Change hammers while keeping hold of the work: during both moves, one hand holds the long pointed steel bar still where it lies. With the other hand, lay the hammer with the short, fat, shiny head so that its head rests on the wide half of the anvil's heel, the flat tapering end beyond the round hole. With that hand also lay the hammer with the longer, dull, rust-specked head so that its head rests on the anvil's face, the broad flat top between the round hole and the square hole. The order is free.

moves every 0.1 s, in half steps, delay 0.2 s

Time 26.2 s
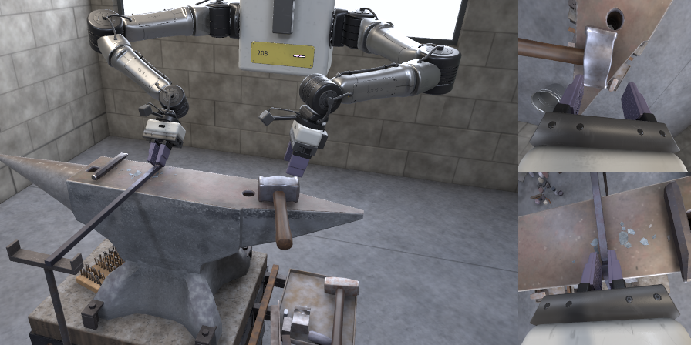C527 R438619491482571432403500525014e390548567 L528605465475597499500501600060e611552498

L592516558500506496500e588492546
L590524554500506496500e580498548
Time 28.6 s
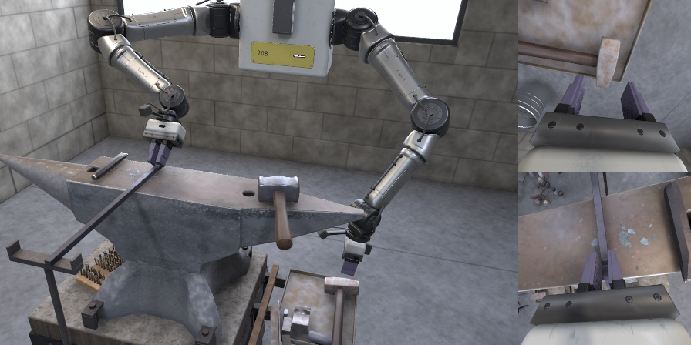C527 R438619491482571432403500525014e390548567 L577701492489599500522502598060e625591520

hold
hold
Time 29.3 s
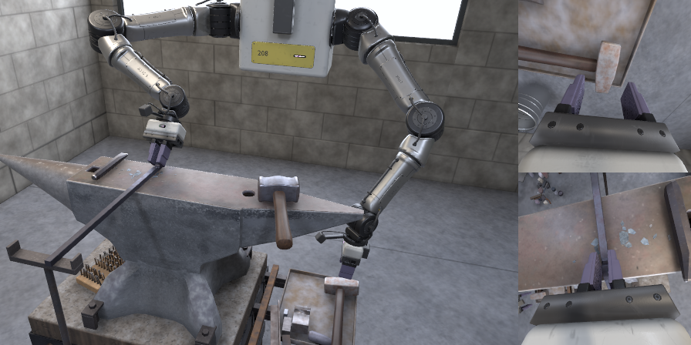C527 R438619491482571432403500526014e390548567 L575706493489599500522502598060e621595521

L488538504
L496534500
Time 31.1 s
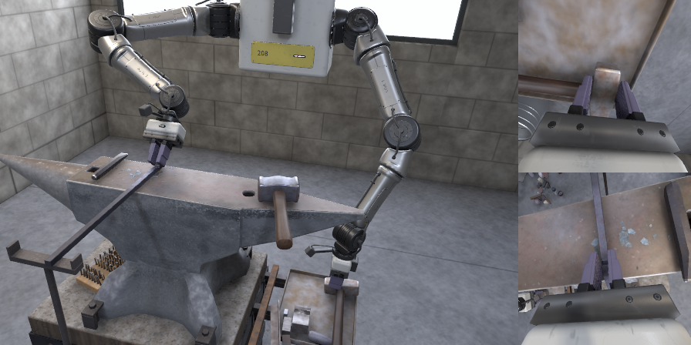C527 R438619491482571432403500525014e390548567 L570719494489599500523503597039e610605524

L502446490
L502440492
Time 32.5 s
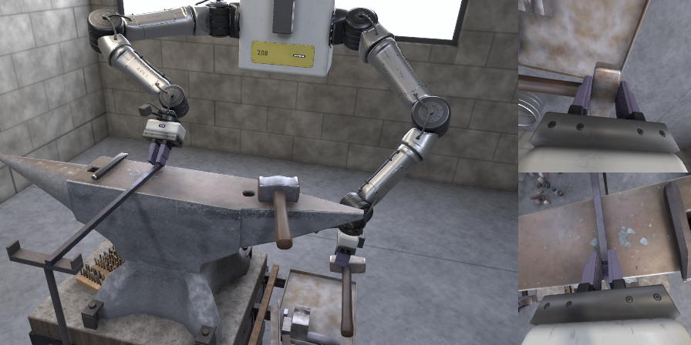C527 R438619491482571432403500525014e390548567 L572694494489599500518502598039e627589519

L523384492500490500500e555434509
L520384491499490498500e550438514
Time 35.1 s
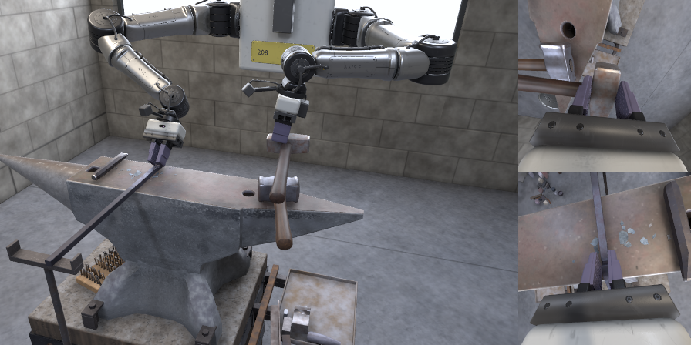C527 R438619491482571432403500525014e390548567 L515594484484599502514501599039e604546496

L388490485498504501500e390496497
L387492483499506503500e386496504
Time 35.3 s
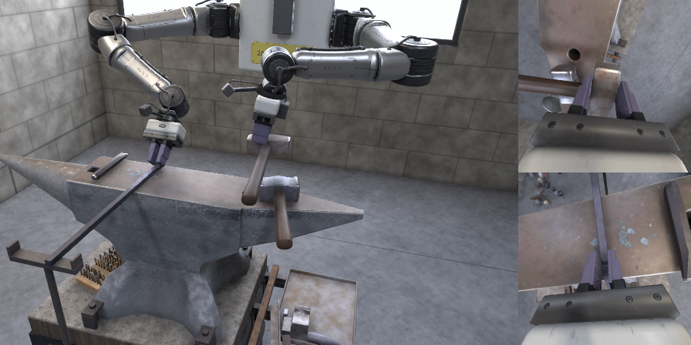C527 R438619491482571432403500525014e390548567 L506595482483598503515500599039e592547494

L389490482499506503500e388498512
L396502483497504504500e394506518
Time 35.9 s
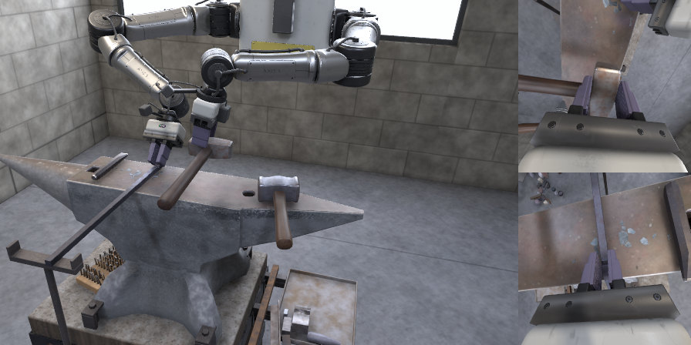C527 R438619491482571432403500526014e390548567 L469598478480598504521500598039e557550498

L504542495e497522504
L503520496e498510501
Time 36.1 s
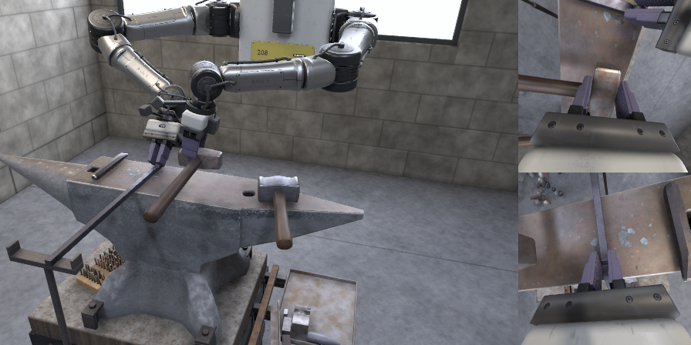C527 R438619491482571432403500525014e390548567 L465605478480598505522500598039e552554500

L502510495e500502500
L502512495500500500521e498502501
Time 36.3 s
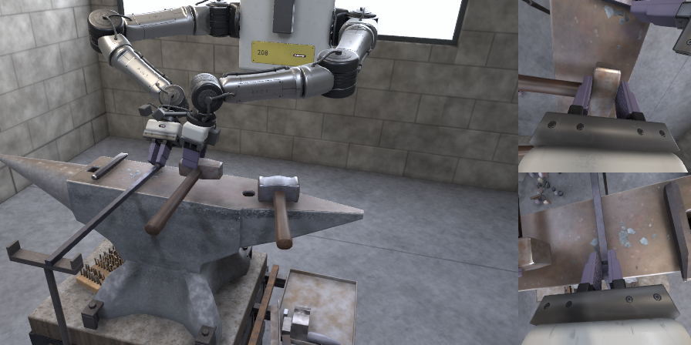C527 R438619491482571432403500525014e390548567 L465611478480598505522500598039e552557500

L501506497
hold
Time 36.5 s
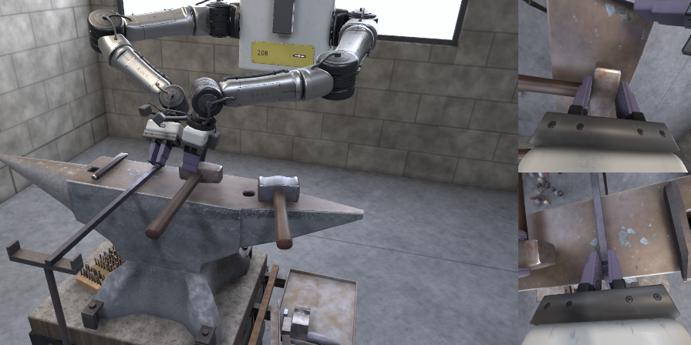C527 R438619491482571432403500525014e390548567 L465613478479598505522500598039e552558500

hold
hold
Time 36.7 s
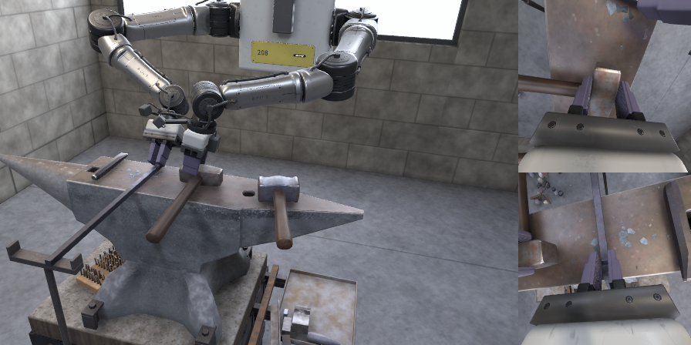C527 R438619491482571432403500525014e390548567 L465615478479598505522499598039e551559501

hold
hold
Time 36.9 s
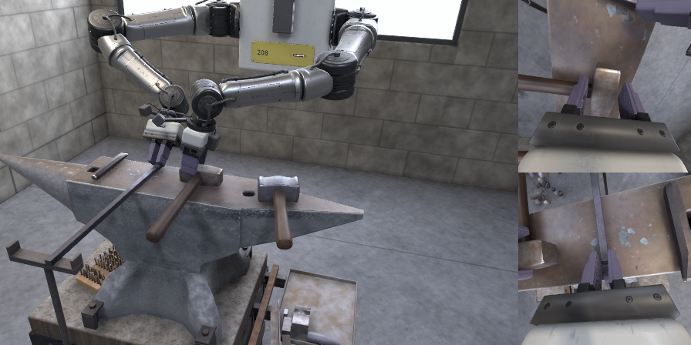C527 R438619491482571432403500525014e390548567 L465614477479598505522500598054e551558501

hold
hold
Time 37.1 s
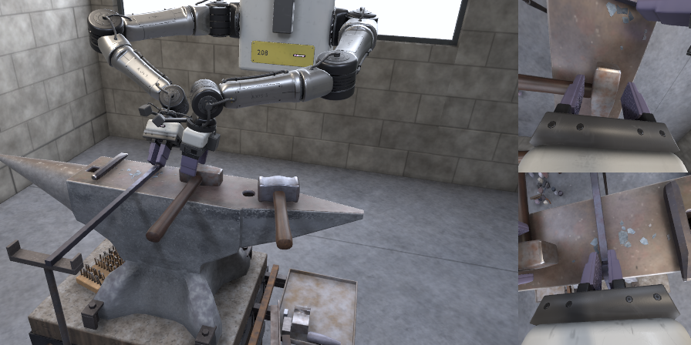C527 R438619491482571432403500525014e390548567 L465614477479598505522500598060e551558501

hold
R502500499500500500520
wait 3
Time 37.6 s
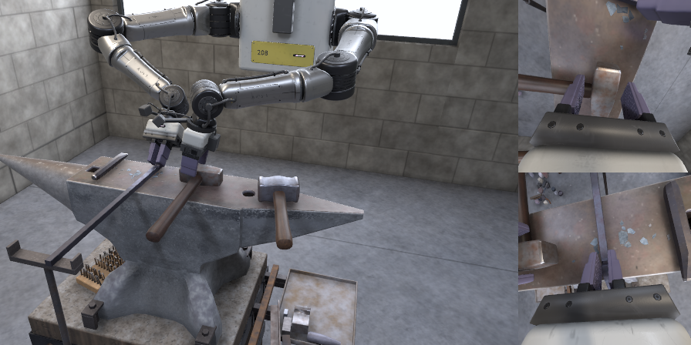C527 R438619491482571432403500525014e390548567 L465614477480598505522500598060e552558501

hold
hold
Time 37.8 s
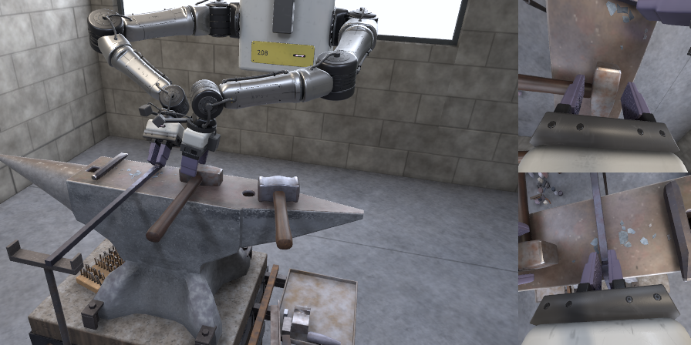C527 R438619491482571432403500525018e390548567 L465614477480598505522500598060e552558501

hold
hold
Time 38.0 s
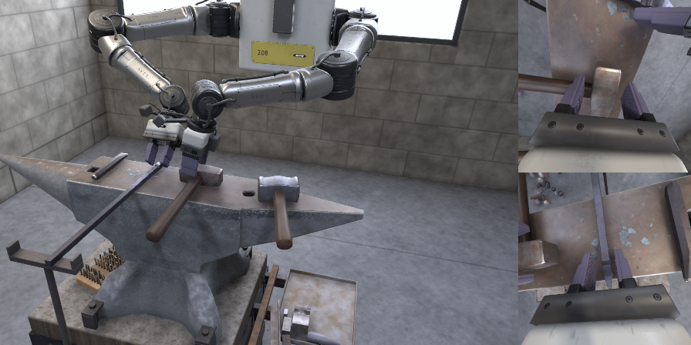C527 R439619491482571432403500525032e390548567 L465614477480598505522500598060e552558501

R500490504 L500488500
R503474510 L501464502
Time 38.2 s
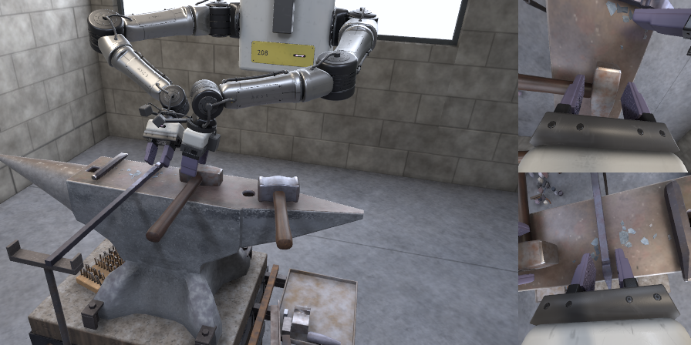C527 R439619491482571432403500525034e390548567 L465614477480598505522500598060e552558501

R504458520 L510444510
R509446534 L525434525
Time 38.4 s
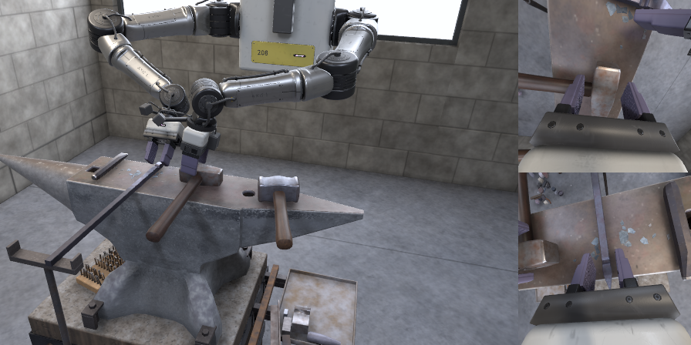C527 R439617491482571432403500525034e390548567 L465612477480598505522500598060e552558501

R513440545e485466526 L537438539e551464480
R515442549 L543444547e556464482
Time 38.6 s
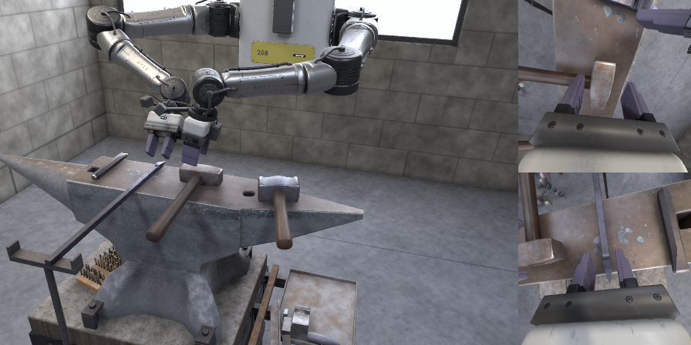C527 R439612494482571432403500525034e388546569 L467606479479598504522500598060e553555499

R509452543 L540456545e547472486
R506464533 L529466534
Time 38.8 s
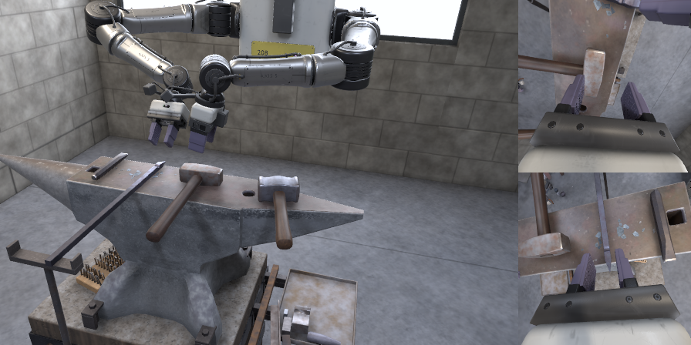C527 R441606499482571432403500525034e387542572 L471599483479598504522500598060e559551497

R504476520 L517480523
L507492510
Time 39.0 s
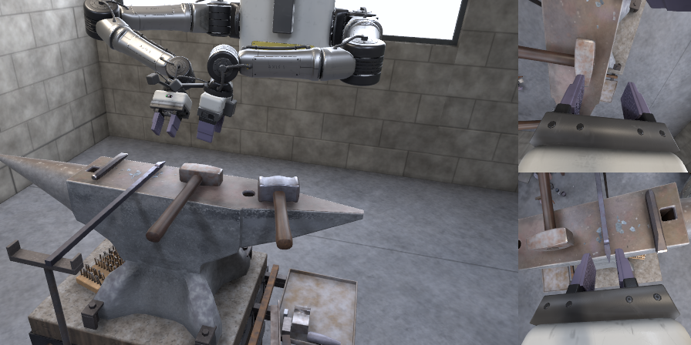C527 R442601503482571432403500525034e385539575 L475595488479598504522500598060e565548496

hold
hold
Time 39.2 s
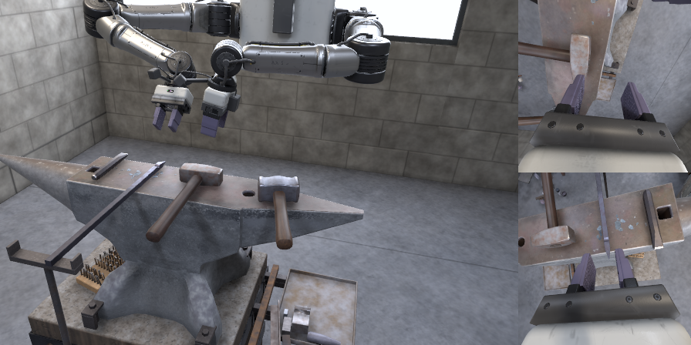C527 R442599505482571432403500525034e384538576 L476593490479598504522500598060e567547495

R500500500
hold
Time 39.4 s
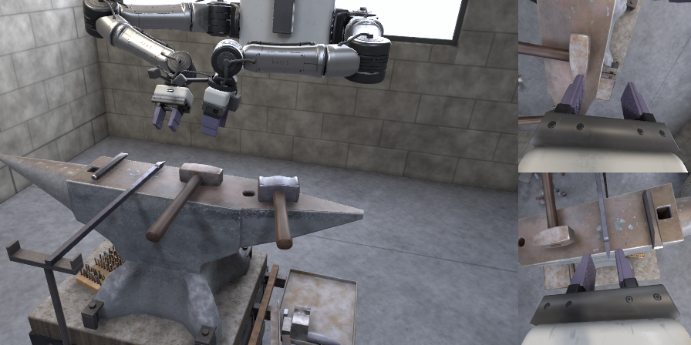C527 R442599505482571432403500525034e384538576 L477593490480598505522500598060e567547495

hold
hold
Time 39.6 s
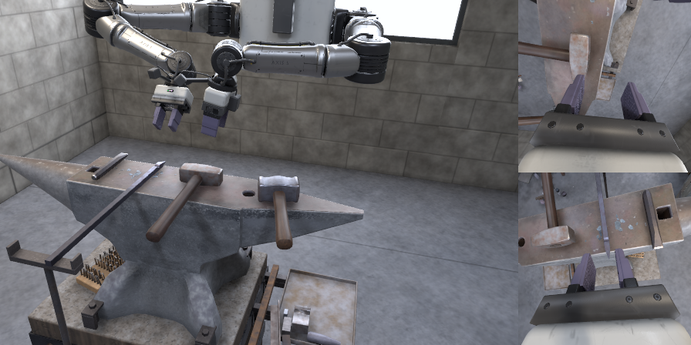C527 R442599505482571432403500525034e384538576 L476593490480598505522500598060e567547495

hold
hold
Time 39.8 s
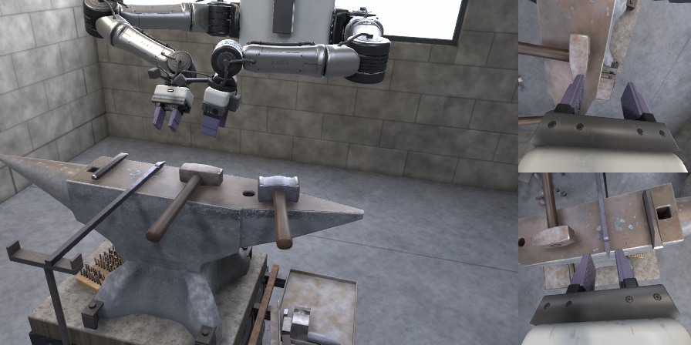C527 R442599505482571432403500525034e384538576 L476593490480598505522500598060e567547495

hold
hold
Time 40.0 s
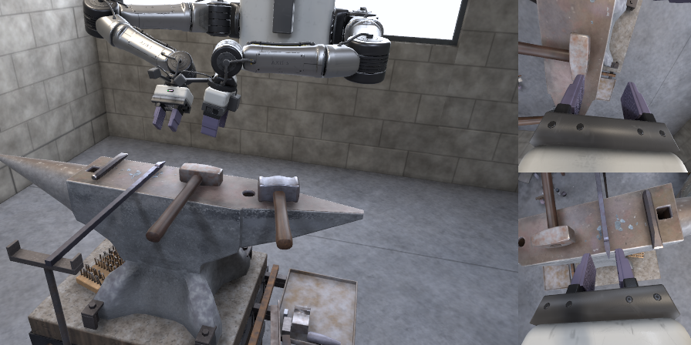C527 R442599505482571432403500525034e384538576 L476593490480598505522500598060e567547495

done
